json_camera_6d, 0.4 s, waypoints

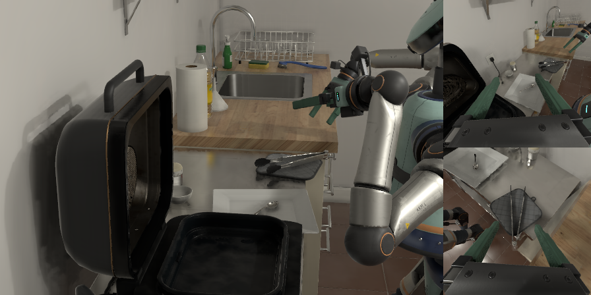R 322 -98 2052, -56 83 -4, -49 -30 82, 80. L 202 -96 1384, -49 6 87, 87 -9 49, 80. Camera 760, 0 -94 -34
{"right": {"position": [0.322, -0.098, 2.052], "rotation": [-0.663, -0.478, -0.576, -0.493, -0.300, 0.817], "gripper": 0.080}, "left": {"position": [0.202, -0.096, 1.384], "rotation": [-0.112, -0.994, 0.009, 0.867, -0.093, 0.490], "gripper": 0.080}}

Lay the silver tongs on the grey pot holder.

{"done": true}
